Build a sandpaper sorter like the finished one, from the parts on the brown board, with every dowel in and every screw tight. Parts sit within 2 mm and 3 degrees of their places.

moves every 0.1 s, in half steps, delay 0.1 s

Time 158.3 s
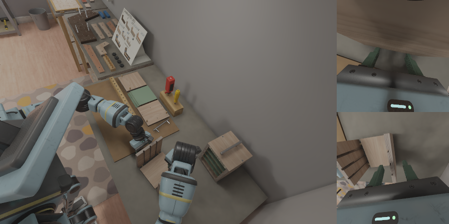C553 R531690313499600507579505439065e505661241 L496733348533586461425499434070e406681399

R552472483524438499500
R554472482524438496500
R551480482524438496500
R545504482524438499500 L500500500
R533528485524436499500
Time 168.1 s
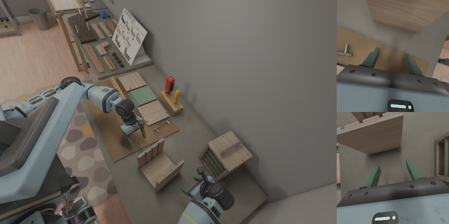C553 R547710305467586539576499565070e504670235 L485721361533586461425499434070e395675412

R433568526e491522464 L543534453
R432562527e493520474 L538538456
R446554523 L533532465
R465538515 L520524478
R482520506 L510512490
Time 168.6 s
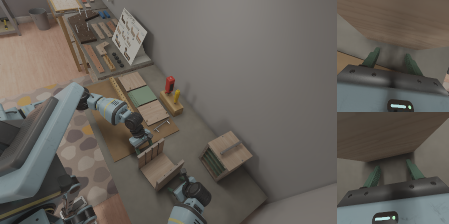C553 R532729310468586539576499565070e503676228 L496730349533586460425499434070e406680400

R493506502 L504502498
L501500498
hold
hold
hold
R493506505499500502500 L503506493
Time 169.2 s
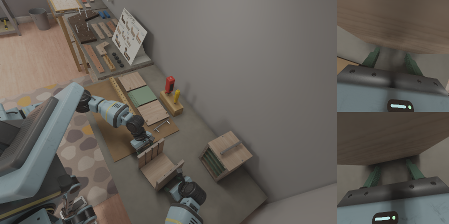C553 R530732311468586539576499565070e502677227 L497731347533586461425499434070e407681398

R488512511497498503500 L507512488501500498500
R488510511 L509512486
R491502511 L509506489
R488500511 L510500488
R486498517 L512498482
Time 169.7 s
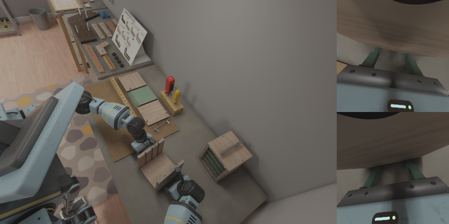C553 R528734313467587537576501565070e503678229 L498734346533586462425500434070e408682396

R482498522 L515496476
R480498525 L515496471
hold
R477498525
hold
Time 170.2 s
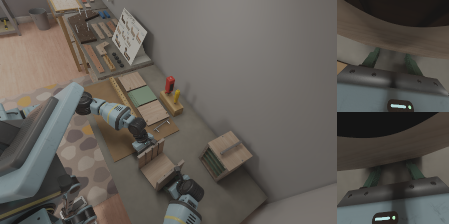C553 R528734313468588536576501565070e503677229 L499734346532588463425500434070e410682395

hold
R471498533 L523496462
R466498539 L528496456e521496471
R466498539 L524496455e517500475
R467498538
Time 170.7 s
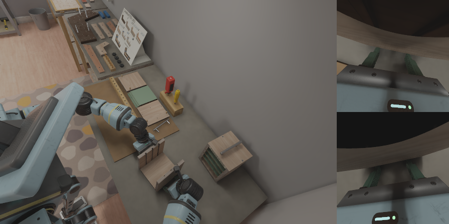C553 R528734313470589535576501565070e503677229 L500734347530588465424500434070e411681393

R472498534 L516494459
R477498528 L511494465
R477498525 L511496468
hold
L514496470492500494500
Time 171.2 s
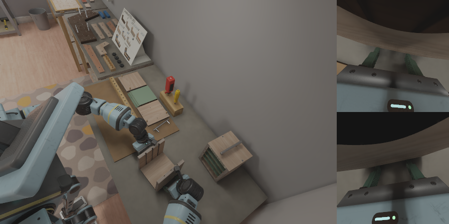C553 R528734313469588535576501565070e503677229 L499734346531588464424500435070e410681394

hold
hold
R471498533 L521496461
R464498541 L528496453
R463498542 L527496450
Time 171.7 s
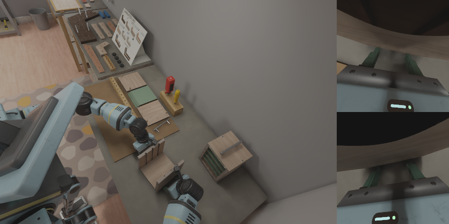C553 R528734312470589535576501564070e503677229 L500734347530589465424500435070e411681393

R464498541 L523494449
R500500500500500500500 L500500500500500500500
hold
hold
hold
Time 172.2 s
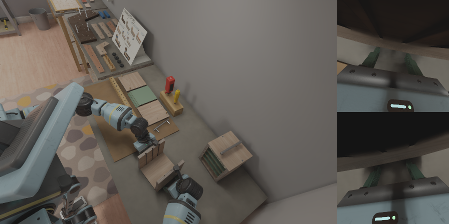C553 R528734312471590533576501564070e503677229 L500734347528590466424500435070e412680392

hold
R505492497 L496492505
R510484490 L491484511
R511480486 L489480514
R513476484500498500466 L485480516500500500460
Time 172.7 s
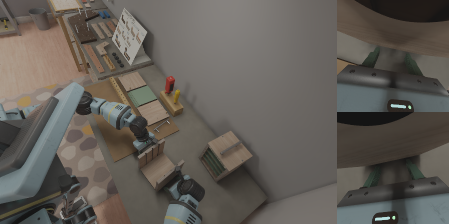C553 R530732311470589534577501564070e503677229 L499732348530589465424500435070e411680394

R521450481499482494500 L470474530500500500460
R528420479499466489500 L457468547500500500460
R529402477499460486500e505460522 L448464555500500500471e449476559
R527402476499458486500e504456524 L445464556e446476557
R520404472499458486500e502458520 L446466554e444482553
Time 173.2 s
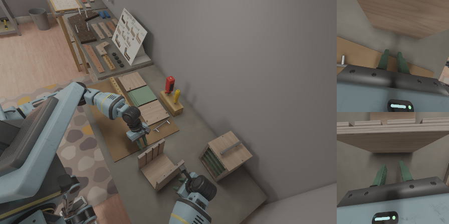C553 R536713305470592527559496581036e503671231 L489724359530589465424500435022e402676405

R507404472499458486500e500460513 L449466554e448484545
R483408471499458486500e495464496 L447466552499500502500e449484541
R459416472500458487500e493468484 L447464552e446484538
R435432478500460487500 L446466554e443486536
R422446491499460486500 L449464554e440486533
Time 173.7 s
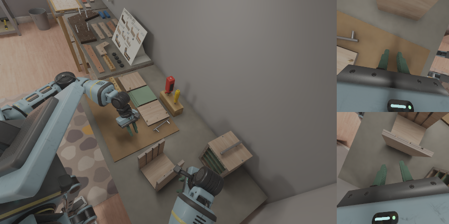C553 R531689298474595515522491597036e503661232 L474714373530589465424500435022e387671418

R420466520497460487500 L447466552e446488528
R424484549499458489500 L448466555e446488526
R438500573499458489500 L448466555e443484523
R451510586499458489500 L449466554
R461520592500458487500 L449466554
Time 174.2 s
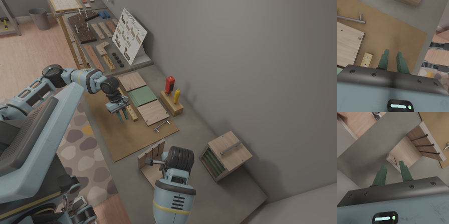C553 R511683312483598504478492597036e503656239 L459704390530589465424500435022e368667427

R467522594500460487500 L446466554
R472522595500460487500e501494588 L446466554
R473524594500460487500e495492591 L449466554
R477528582500464487500e492496576 L453468549
R481532567500468490500 L456470544
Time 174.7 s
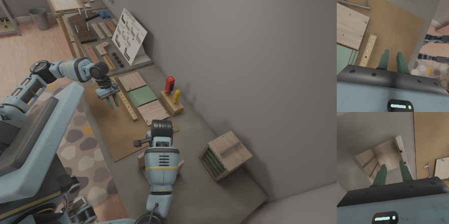C553 R504689335494600499446497584036e504655259 L446695403530589465424500435022e356665430

R488524544501480493500 L470480530
R494512521501490496500 L486490514
R499504507
hold
hold
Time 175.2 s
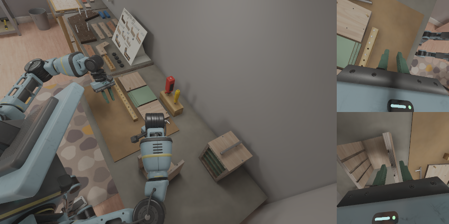C553 R502693343499600499435500576036e503656268 L441692409530589465424500435022e350664430

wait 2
R500518500
R500536500
R502544501501502498500
R502540501
R500540500503502500500
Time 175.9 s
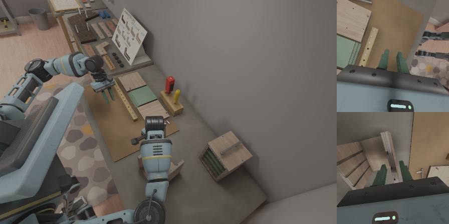C553 R502699343499600499435500576036e503659268 L441692409530589465424500435022e350664430

R500538500
R502526501
hold
hold
R500498500500500500464
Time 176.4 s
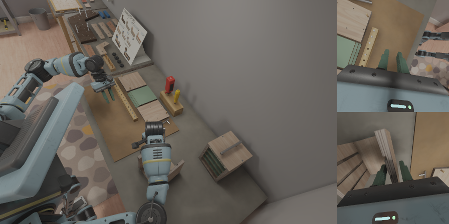C553 R502707343499600500436499577036e504663267 L441692409530589465424500435022e350664430

hold
hold
hold
R500500500
hold
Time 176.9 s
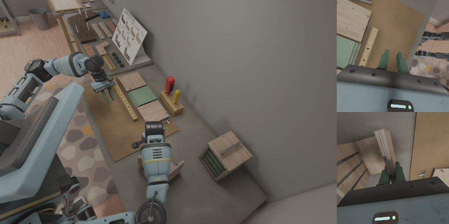C553 R502707343499600500436500577015e504663267 L441692409530589465424500435022e350664430

hold
R500492500e499488502
R500482500500502500500
R502480504500514500500
R508486506498528499500
R512486510498542496500
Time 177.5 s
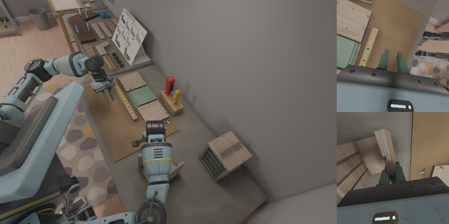C553 R502705344498600501442498581015e504661267 L441692409530589465424500435022e350664430

R520490511497552495500
R521494509495556496500
R522496505496558499500e498492509
R524496499498560499500e497492497
R525494495498560499500e499494494
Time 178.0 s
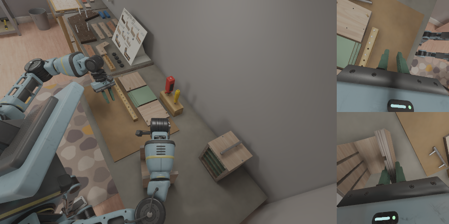C553 R508704346499600501490499599015e503661269 L441692409530589465424500435022e350664430

R523494490496560499500e498494496
R523494488494560501500e499496492
R522496482497558500500e501498486
R522496479497556500500e501494480
R516496480496546502500e501498483
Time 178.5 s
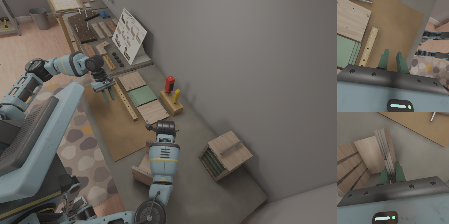C553 R514704343500600502545498589015e504660267 L441692409530589465424500435022e350664430

R510496485496534502500e500500487
R502504491496516502500e499500492
R498512496e500504497
R498512499497500503500e501506498
R500510500e500504500
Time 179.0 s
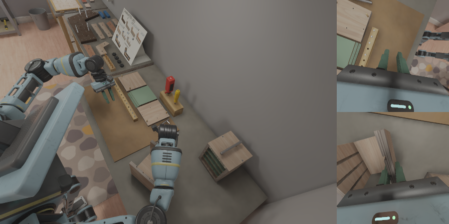C553 R516706340500600501563499578015e504661264 L441692409530589465424500435022e350664430

R499506502497502503500e501500498
hold
hold
hold
R498506499503502500519
hold
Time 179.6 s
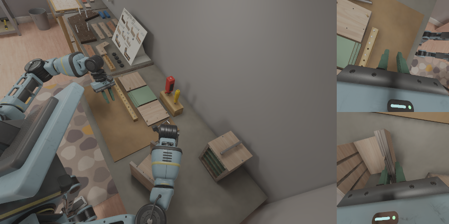C553 R517707340500600500563500577015e504660264 L441692409530589465424500435022e350664430

hold
hold
R500496500
R500470500
R500442500
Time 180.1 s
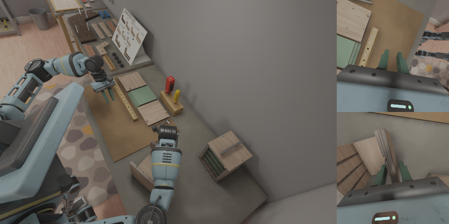C553 R516707340500600501564499577034e504661264 L441692409530589465424500435022e350664430

R500430500
R499434502 L506502499
R490452500502500504500 L534518496500492500500
R484470495503500505500 L568534493500484500500e549504493
R482478493505500507500 L583542490502480501500e563502489
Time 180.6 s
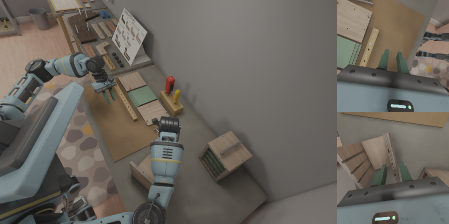C553 R515691340498600503564499577034e503654264 L445694408531589466427500432022e355665430

R481478495505500507500e500488487 L583540490502480501500e567504487
R478478495503500505500 L583542490502480501500e569506481
R477478497505500504500 L582542491502478501500
R478480495505500507500 L582540491502478501500
R479480494505500507500 L583542490502480501500
